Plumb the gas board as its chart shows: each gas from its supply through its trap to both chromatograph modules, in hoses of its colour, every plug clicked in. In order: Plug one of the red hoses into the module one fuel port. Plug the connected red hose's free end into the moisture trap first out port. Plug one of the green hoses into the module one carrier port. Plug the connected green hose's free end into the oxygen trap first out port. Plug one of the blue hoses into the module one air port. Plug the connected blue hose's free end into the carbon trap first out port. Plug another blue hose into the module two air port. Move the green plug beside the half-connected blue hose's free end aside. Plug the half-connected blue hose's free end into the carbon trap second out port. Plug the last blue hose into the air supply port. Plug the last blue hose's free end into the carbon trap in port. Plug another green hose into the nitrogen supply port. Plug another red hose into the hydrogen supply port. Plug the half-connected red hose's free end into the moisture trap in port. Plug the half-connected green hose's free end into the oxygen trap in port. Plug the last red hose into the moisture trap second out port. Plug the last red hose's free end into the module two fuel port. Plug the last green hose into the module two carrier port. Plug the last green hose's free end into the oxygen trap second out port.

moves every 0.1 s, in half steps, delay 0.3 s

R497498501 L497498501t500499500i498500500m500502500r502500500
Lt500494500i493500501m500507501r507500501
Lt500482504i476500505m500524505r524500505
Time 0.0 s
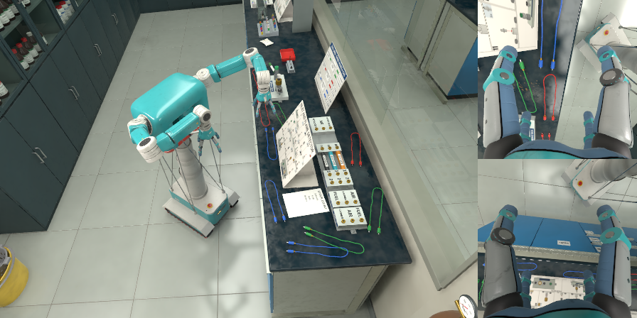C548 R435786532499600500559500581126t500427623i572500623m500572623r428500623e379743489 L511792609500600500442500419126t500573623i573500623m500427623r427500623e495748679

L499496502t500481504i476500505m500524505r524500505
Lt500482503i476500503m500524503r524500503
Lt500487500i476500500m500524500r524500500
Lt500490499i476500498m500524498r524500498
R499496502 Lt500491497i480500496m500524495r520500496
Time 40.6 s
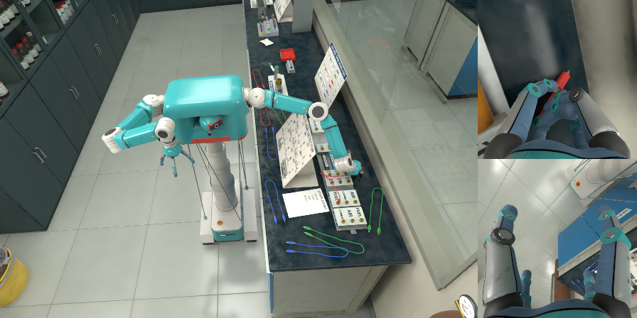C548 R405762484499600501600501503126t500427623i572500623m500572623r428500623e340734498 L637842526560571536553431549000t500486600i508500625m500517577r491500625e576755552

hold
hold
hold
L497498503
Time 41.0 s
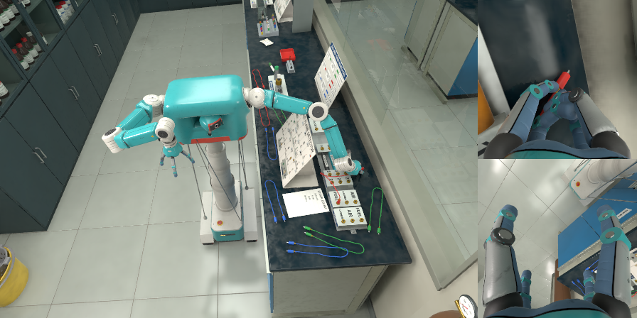C548 R405762484499600501600501503126t500427623i572500623m500572623r428500623e340734498 L637842526560571536553431549000t500486599i507500624m500517577r492500624e576755552

L496488505
L495476502i499500499m500500502r502500499
L497468501i498500499r503500499
L499474502i497500499
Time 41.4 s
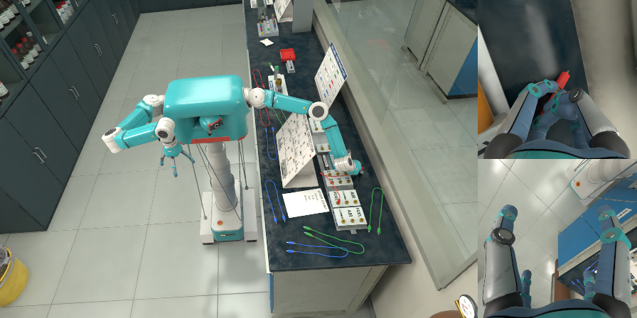C548 R405762483499600501600501503126t500427623i572500623m500572623r428500623e340734498 L637841527560571536553431548000t500486600i508500624m500517577r492500624e576754553

Lr502500499
Li499500500r500500499
Li501500500r499500500
hold
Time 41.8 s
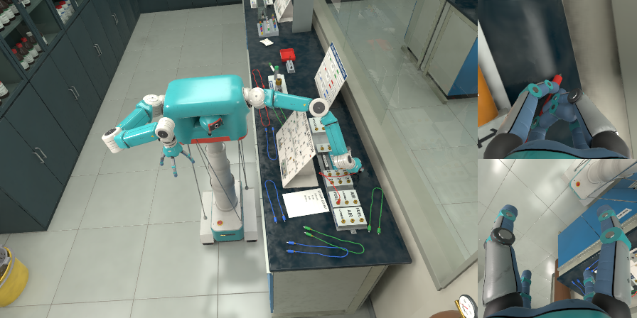C548 R405762484499600501600501503126t500427623i572500623m500572623r428500623e340734498 L637837526561571536553430548000t500485598i506500623m500515576r494500623e577751554

Li506500500r494500501
Li510500500r490500500
Li510500500r490500500
Li510500500r491500500
hold
Lm500502503
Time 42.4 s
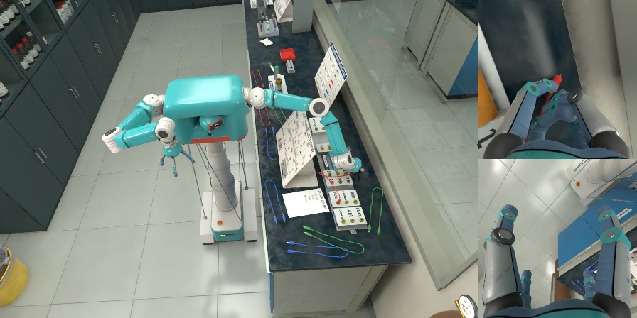C548 R405762484499600501600501503126t500427623i572500623m500572623r428500623e340734498 L637837527561570536553430547000t500485598i512500623m500515576r488500623e577751554

hold
Lr499500500
hold
hold
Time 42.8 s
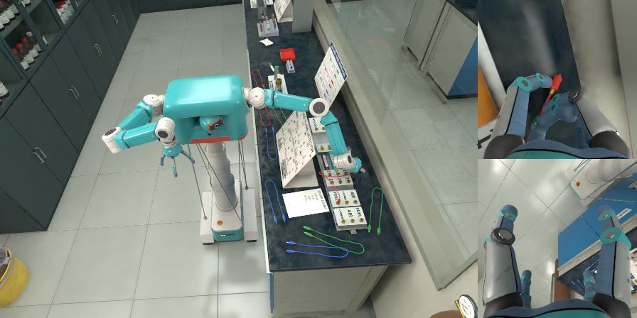C548 R405762484499600501600501503126t500427623i572500623m500572623r428500623e340734498 L637837527561571536553430547000t500485598i520500623m500515576r481500623e577751554

L499478502
L498462504
L498470504
hold
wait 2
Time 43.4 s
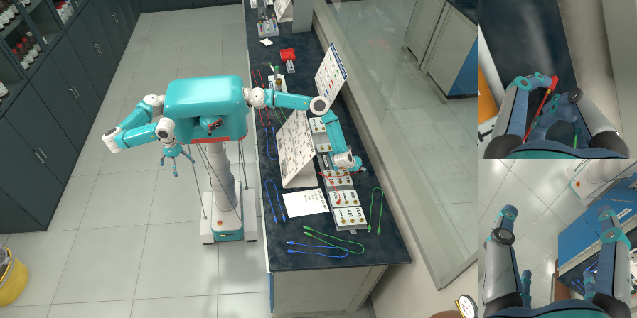C548 R405762484499600501600501503126t500427623i572500623m500572623r428500623e340734498 L636832527561570536553430547000t500485598i520500623m500515576r480500623e578747556

hold
hold
L503502503496500505500
L507506503491498511500
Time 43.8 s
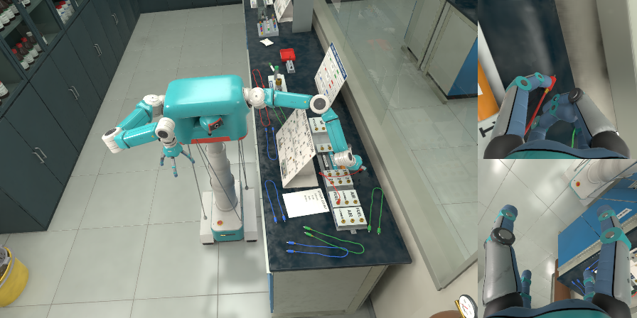C548 R405762484499600501600501503126t500427623i572500623m500572623r428500623e340734498 L636832527561570536553430547000t500485599i520500623m500516575r480500623e578747556

L508508501490498513500
L504514500491498511500
L503518497492500510500e499506491
L502520496492500508500
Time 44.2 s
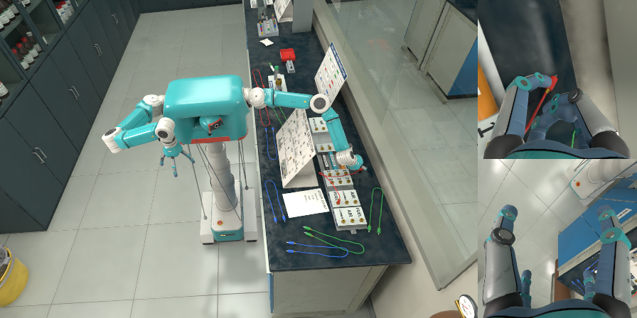C548 R405762484499600501600501503126t500427623i572500623m500572623r428500623e340734498 L637833527556576533557436551000t500485598i520500623m500515576r480500623e578747557

L500522496495500507500
L499524497
L499518497499500502500
L498514499
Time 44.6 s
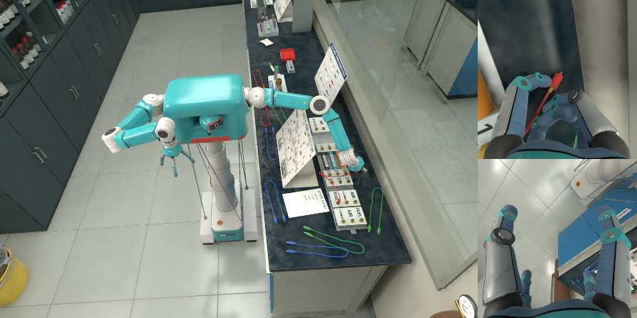C548 R405762484499600501600501503126t500427623i572500623m500572623r428500623e340734498 L638839526551581530561442555000t500485599i520500623m500515575r480500623e577750556

hold
hold
L500498500
hold
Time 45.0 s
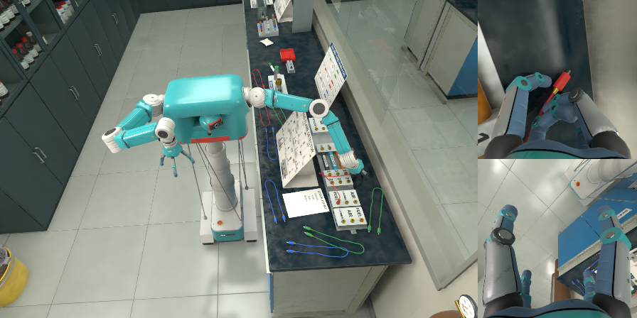C548 R405762484499600501600501503126t500427623i572500623m500572623r428500623e340734498 L637842526550581529561443555000t500485598i520500623m500515576r480500623e577752554

hold
L495500502506504492500i500500501
L493500501510508482500
L494500500508506486500i500500501
Li501500501
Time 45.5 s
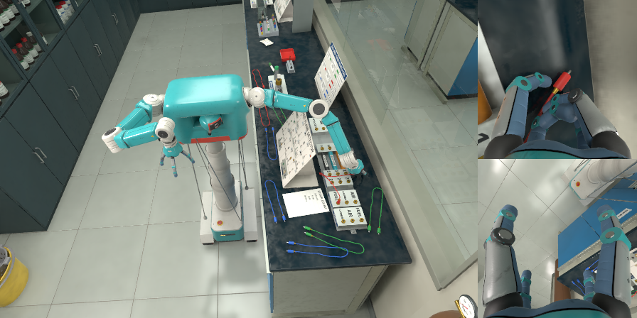C548 R405762484499600501600501503126t500427623i572500623m500572623r428500623e340734498 L637842526552580530560440553000t500485598i520500623m500515575r480500623e577753554

hold
hold
L495504502503508493500i500500499
L491508501505514487500
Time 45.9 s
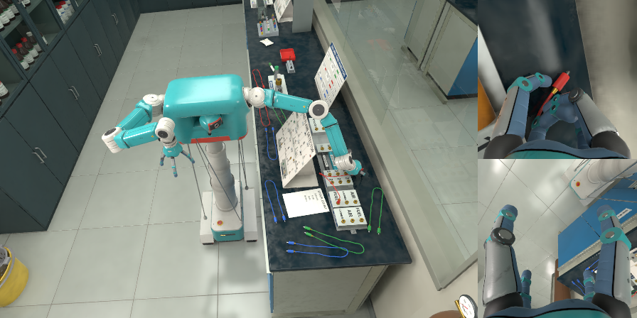C548 R405762484499600501600501503126t500427623i572500623m500572623r428500623e340734498 L637842525558575532558435550000t500485598i520500624m500516575r480500623e576753553

L490510502506512490500m500502504
L490512504m500503504
Lm500504503
Lm500504502
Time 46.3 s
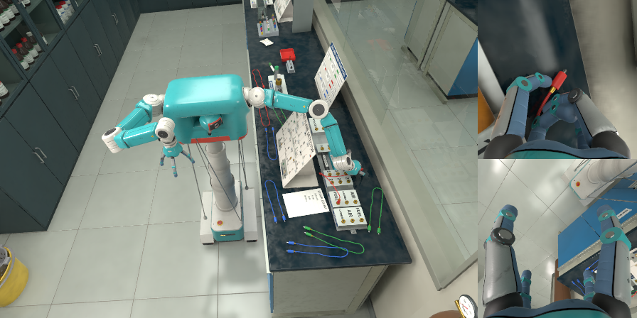C548 R405762483499600501600501503126t500427623i572500623m500572623r428500623e340734498 L637841525563572530556431546000t500485598i520500623m500516575r480500623e576752553

Li491500500m500505502r508500500
Li490500500r510500500
Lm500504503
Li495500500m500503505
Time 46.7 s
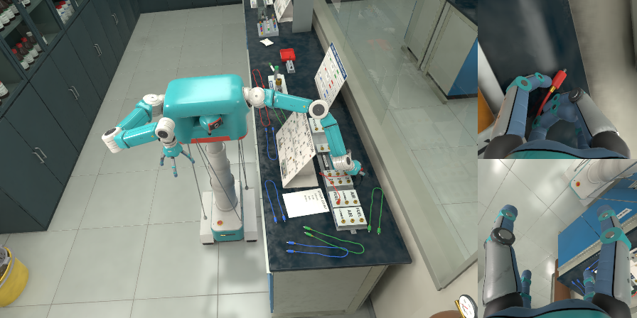C548 R405762484499600501600501503126t500427623i572500623m500572623r428500623e340734498 L637842525563572530557432546000t500486599i519500623m500517575r481500623e576752553

hold
Lm500502506
Lm500502507
Li498500499m500501507
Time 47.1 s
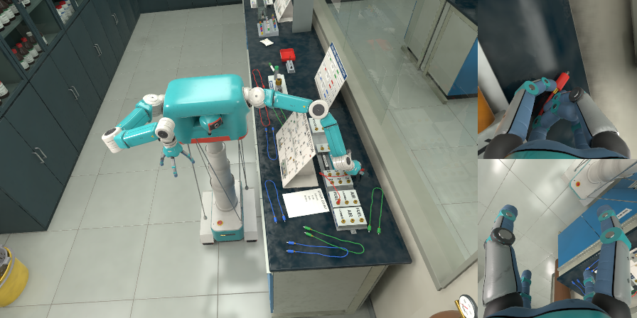C548 R405762484499600501600501503126t500427623i572500623m500572623r428500623e340734498 L637842525563572530557432546000t500486599i511500623m500517576r490500623e576752553

Lm500501508
Li497500499m500500509
Lr501500500
Lr502500500
hold
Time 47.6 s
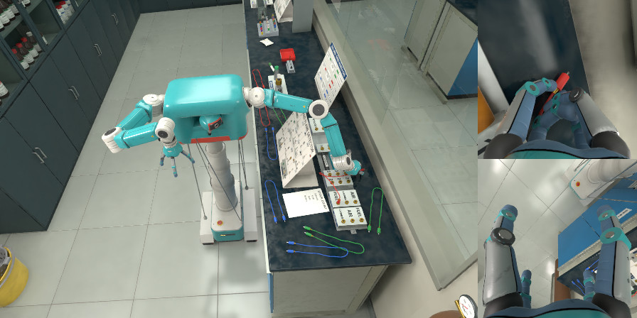C548 R405762484499600501600501503126t500427623i572500623m500572623r428500623e340734498 L637842525563572530557432546000t500486599i510500623m500517576r490500623e576752553

Li495500499m500500509r507500499
Li493500499r510500498
Li491500498m500500508r512500497
Li489500497m500501508r513500495
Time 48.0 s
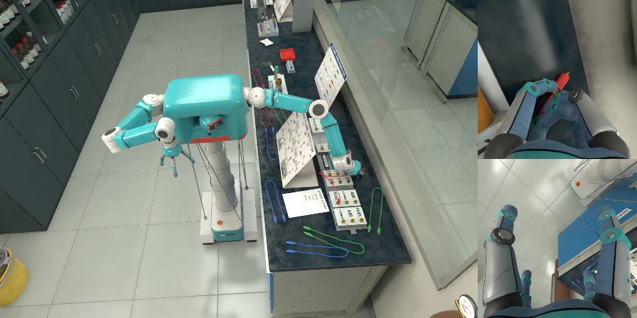C548 R405762484499600501600501503126t500427623i572500623m500572623r428500623e340734498 L637842525563572530557432546000t500486598i509500623m500516576r490500624e576752553

Li488500495r513500493
Li487500493m500501508r510500494
hold
hold
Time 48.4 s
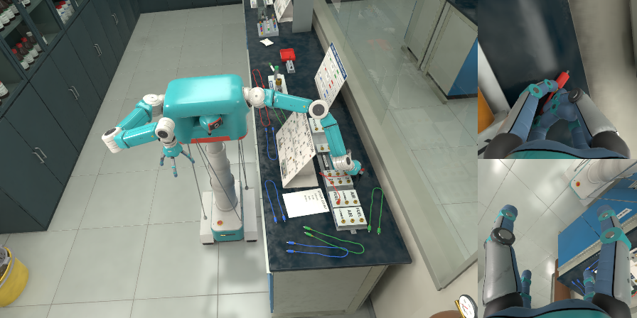C548 R405762484499600501600501503126t500427623i572500623m500572623r428500623e340734498 L637841525563572530556431546000t500486599i508500625m500516576r493500625e576752553

hold
hold
Li510500500m500501506r490500500
Lm500502507
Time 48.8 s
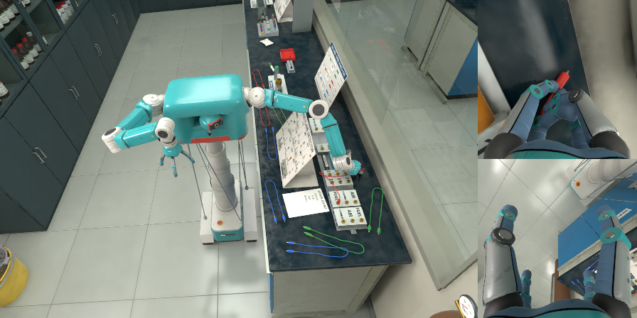C548 R405762484499600501600501503126t500427623i572500623m500572623r428500623e340734498 L637841525563572530556431546000t500486598i507500625m500516576r492500625e576753553

Li510500500m500502506r490500500
Li512500501r488500501
Li505500501r495500501
Li501500501r499500501
Li497500501r503500501
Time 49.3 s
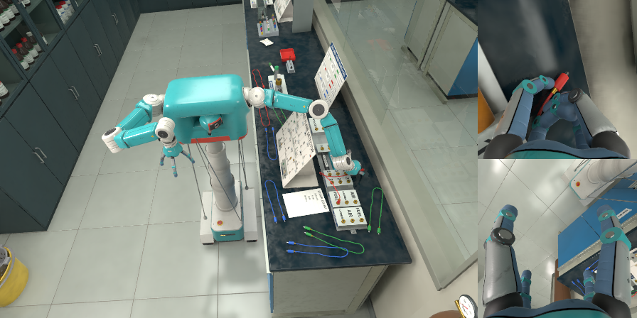C548 R405762484499600501600501503126t500427623i572500623m500572623r428500623e340734498 L637841525563572530557432546000t500486598i518500624m500516576r482500624e576752553

Lm500503505
hold
hold
L490492509
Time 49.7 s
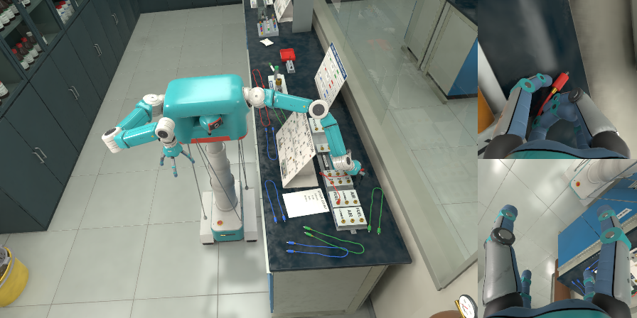C548 R405762484499600501600501503126t500427623i572500623m500572623r428500623e340734498 L637842525563572530557432546000t500485599i518500626m500517576r482500626e576752553

L489476511m500502506
L493478506
L498488504i501500499m500501505r499500499
Li502500498m500500504r498500498
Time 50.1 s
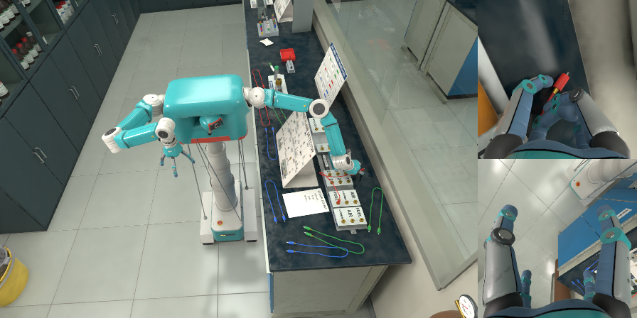C548 R405762484499600501600501503126t500427623i572500623m500572623r428500623e340734498 L636840526563572530557431545000t500486600i517500626m500517576r482500626e577750555

hold
hold
hold
L508500497495500507500i501500499
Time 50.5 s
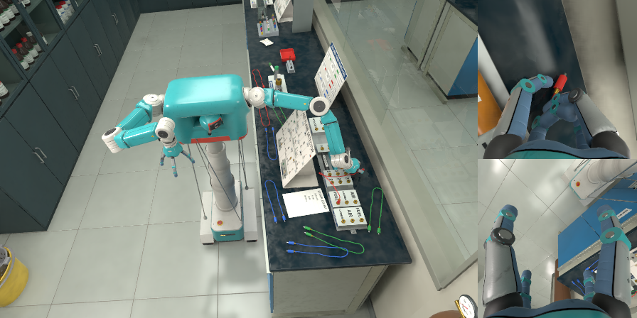C548 R405762483499600501600501503126t500427623i572500623m500572623r428500623e340734498 L636838526564570530557430543000t500485598i518500624m500516576r482500624e577749555

L513504495491498516500m500502504
L510508496490498518500
L506512496492500514500
L502512496494500508500
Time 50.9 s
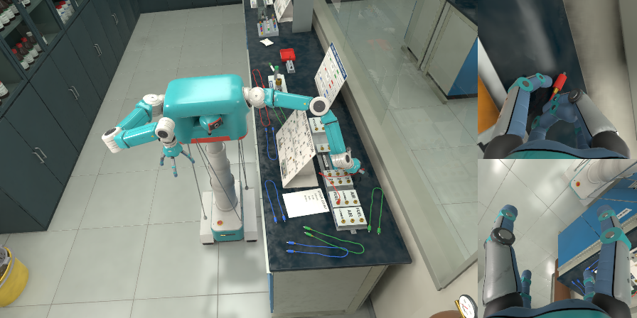C548 R405762484499600501600501503126t500427623i572500623m500572623r428500623e340734498 L637839525560575528560435546000t500485598i519500623m500516575r481500624e577749556

L501510498
hold
hold
Li501500501
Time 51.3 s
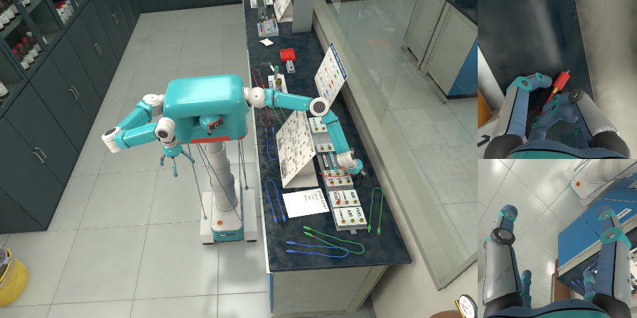C548 R405762484499600501600501503126t500427623i572500623m500572623r428500623e340734498 L638842524555580525564441549000t500485598i520500623m500516575r481500624e577751555

hold
L499498502501500498500i502500502
L497500503505500489500
L495502502510500482500i503500501
L496504500508500486500
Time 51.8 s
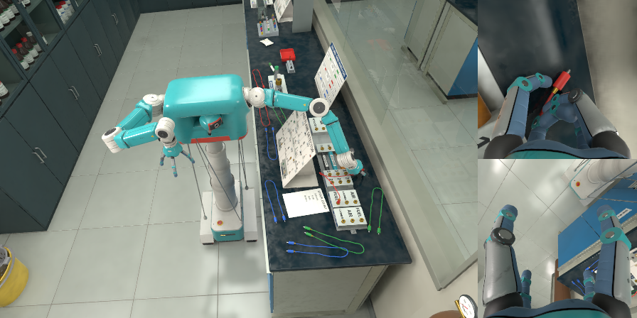C548 R405762484499600501600501503126t500427623i572500623m500572623r428500623e340734498 L638842524555579525564440548000t500485598i519500623m500516575r481500624e577751555

L496504500506500492500i504500500
Li501500499m500502506
Li499500499
Li498500500m500503505
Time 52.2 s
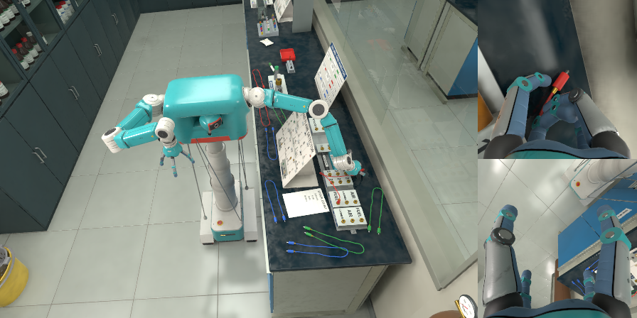C548 R405762484499600501600501503126t500427623i572500623m500572623r428500623e340734498 L637842524562573529558432546000t500485599i522500624m500516575r481500624e576753553

Li498500500
Lm500504504
L496512500504506495500
L494516500506508492500
L491516501505506493500
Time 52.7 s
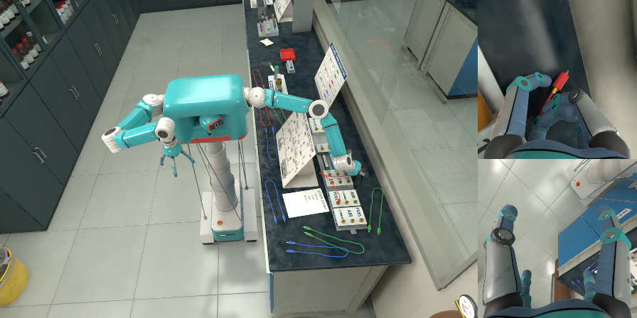C548 R405762484499600501600501503126t500427623i572500623m500572623r428500623e340734498 L637842524562573529558432546000t500485598i520500623m500516575r481500624e576753553

L491518501
L491518501504504495500m500502506
Lm500502507
Lm500501508
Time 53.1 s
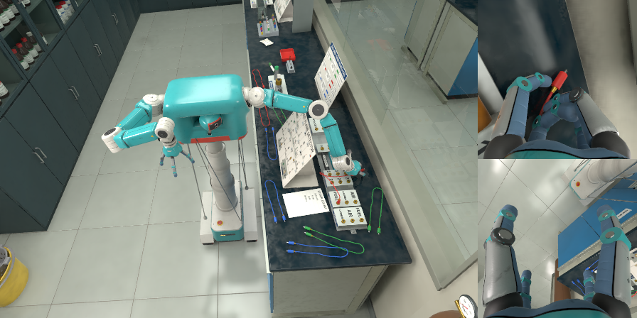C548 R405762484499600501600501503126t500427623i572500623m500572623r428500623e340734498 L637842524564571528557431544000t500486599i520500623m500517575r481500624e576753553

Lm500501508
Lm500500509
Li490500500r509500500
hold
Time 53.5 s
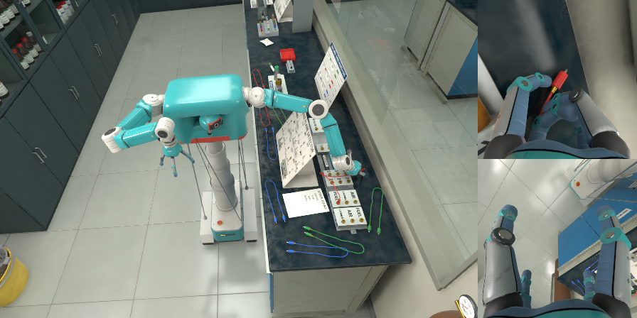C548 R405762484499600501600501503126t500427623i572500623m500572623r428500623e340734498 L638842524564571528557431544000t500486599i520500623m500517576r481500624e576753553

Lm500499509r508500499
Lm500499510
hold
hold
hold
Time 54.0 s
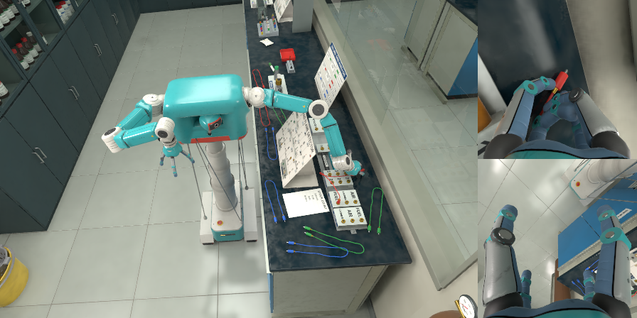C548 R405762484499600501600501503126t500427623i572500623m500572623r428500623e340734498 L638842524564571528557431545000t500485599i511500624m500517575r489500624e576753553

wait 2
Li498500499m500500509
hold
Li497500499
Li498500499m500500508
Li493500499m500501508r507500500
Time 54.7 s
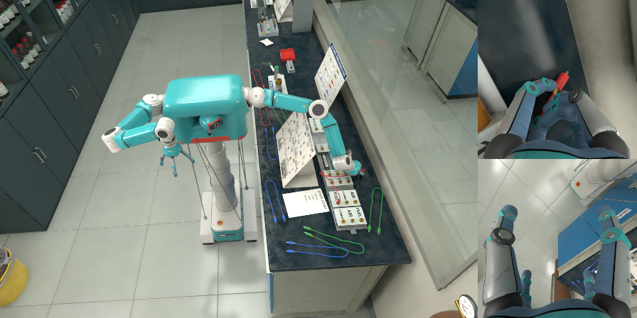C548 R405762484499600501600501503126t500427623i572500623m500572623r428500623e340734498 L638842524564571528557431545000t500485598i510500623m500516576r489500623e576753553

Li491500499r510500499
Li490500498m500501507
Li490500497r512500496
Li490500496r513500494
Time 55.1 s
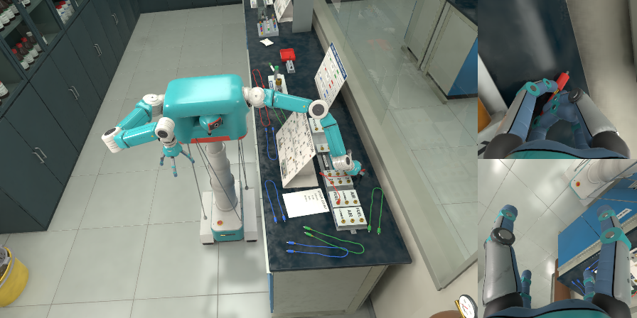C548 R405762484499600501600501503126t500427623i572500623m500572623r428500623e340734498 L638842524564571528557431545000t500485599i508500623m500517575r490500624e576753553

Li491500494r514500491
hold
hold
hold
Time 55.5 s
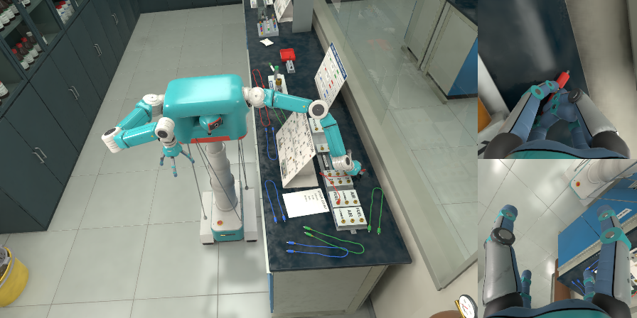C548 R405762484499600501600501503126t500427623i572500623m500572623r428500623e340734498 L638841524565571528557431544000t500485598i507500625m500516576r492500625e576753553

hold
Li510500500r490500500
hold
Li510500500r490500500
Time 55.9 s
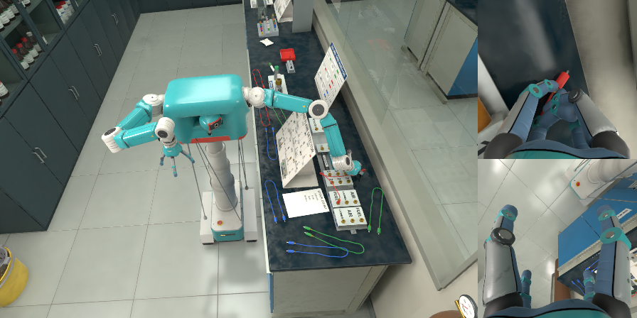C548 R405762484499600501600501503126t500427623i572500623m500572623r428500623e340734498 L638841524565571528557431544000t500485598i508500625m500516575r493500624e576753553

Li510500501m500502507r489500500
Li504500501r494500501
Li501500501r497500501
Li498500500r501500501
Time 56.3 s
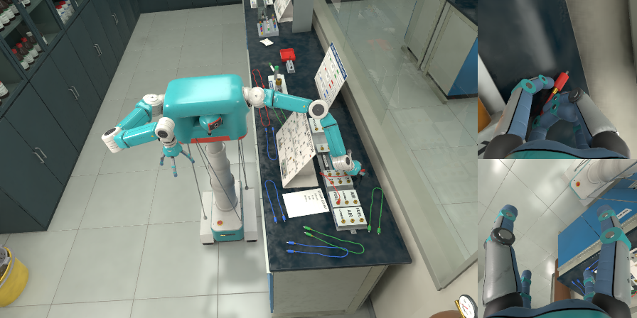C548 R405762484499600501600501503126t500427623i572500623m500572623r428500623e340734498 L638842524564571528557431544000t500485598i518500624m500516576r483500623e576753553

Li498500500
hold
Lm500502506
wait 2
L490498504
L489482506
L492482503
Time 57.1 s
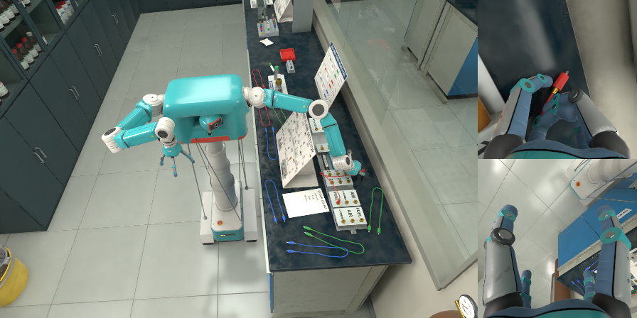C548 R405762484499600501600501503126t500427623i572500623m500572623r428500623e340734498 L638842524564571528557431545000t500485598i518500625m500516575r482500624e576753553

hold
Li501500499m500501505r499500499
Lm500501504
hold
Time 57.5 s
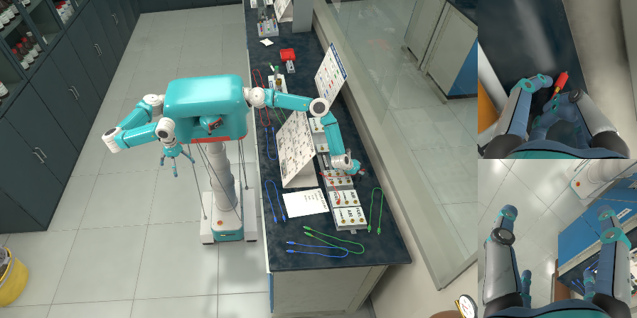C548 R405762484499600501600501503126t500427623i572500623m500572623r428500623e340734498 L636839525566570528557429542000t500485599i518500625m500517575r482500624e577750554

L499496502i501500499m500501504
L499498502499500502500r499500500
L507500499495500507500
L512502498492498514500i501500500
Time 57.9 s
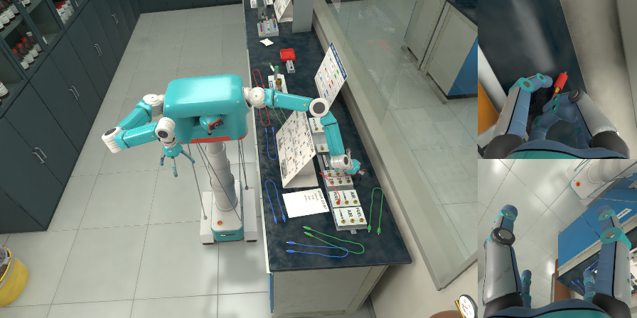C548 R405762484499600501600501503126t500427623i572500623m500572623r428500623e340734498 L636839524566569528556429542000t500485598i519500624m500516575r481500623e577750554

L509504499491498516500
L507506499492498514500
L503508497
L501508498
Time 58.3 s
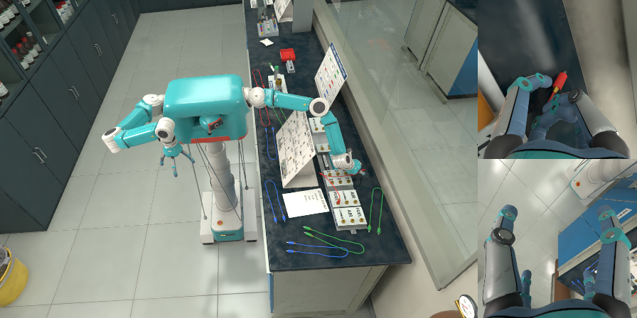C548 R405762484499600501600501503126t500427623i572500623m500572623r428500623e340734498 L638840524561575526561435545000t500485598i520500623m500516575r480500623e577750555

hold
L499500502
hold
hold
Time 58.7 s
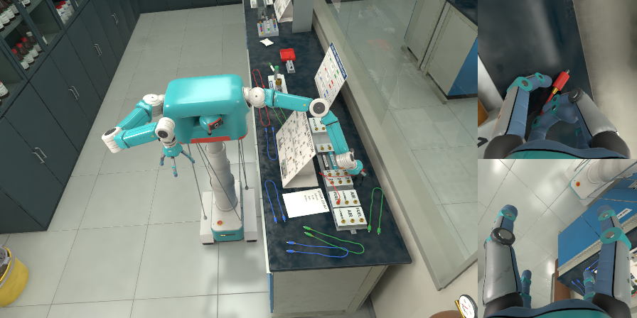C548 R405762483499600501600501503126t500427623i572500623m500572623r428500623e340734498 L638842523557578525563439547000t500485599i520500623m500516574r480500623e577752555

Li501500500
hold
L497500501502500496500i502500500
L494502500507498488500
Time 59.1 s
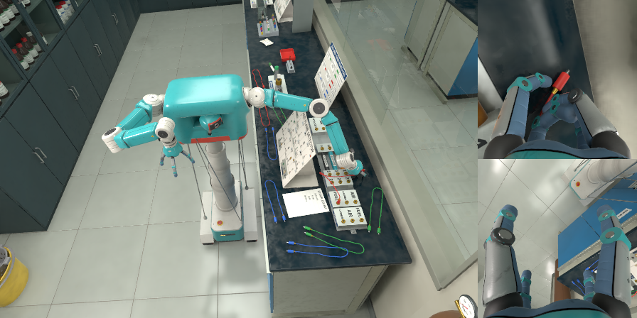C548 R405762484499600501600501503126t500427623i572500623m500572623r428500623e340734498 L638842523557578525563439547000t500485598i519500623m500516575r480500623e577752555

L494504500508498486500i503500501
Li503500502
Li501500501m500502506
Li499500500
